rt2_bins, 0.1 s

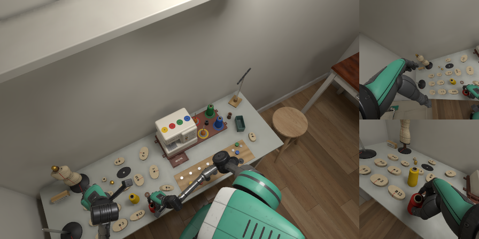R 418 102 90, 7 41 -91, 99 -16 0, 24, tips 15 19 124, 15 72 125, 6 44 73, -10 40 66, -21 39 59. L 463 206 617, 0 0 -100, -100 0 0, 96, tips 15 12 123, 21 -106 124, 4 -106 125, -13 -107 122, -28 -104 102. Base. Camera 122 141 1507, 32 -35 -88, -78 -63 -4

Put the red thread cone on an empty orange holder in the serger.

0 128 128 129 128 128 128 234 128 129 128 128 128 128 128 128 128 128 128 128 128 127 127 128 128 128 128 128 128 0 128 128 128 128 128 128 128 128 128 128 128 128 128 128 128 128 128 128
